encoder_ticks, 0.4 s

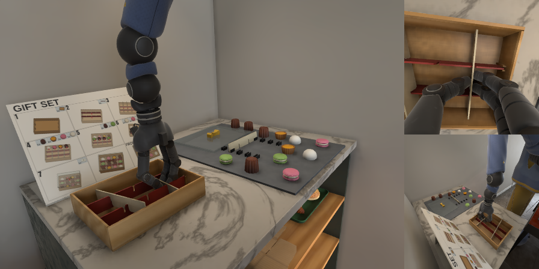R joints -10 128 -51 124 -24 6 -104, 308 -739 896, -5 -3 -100, -81 -58 6, 0, tips 0 -12 176, 15 10 178, -15 10 178. Torso joints 728. Base. Camera 308 -107 1225, -18 -94 -30, -98 21 -6
1931,3506,1470,3454,1773,2113,866,0,0,-12,176,15,10,178,-15,10,178,728,0,0,2048

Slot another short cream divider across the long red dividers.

1930,3505,1470,3454,1774,2111,866,16,0,-20,176,15,18,178,-15,19,178,728,0,0,2048
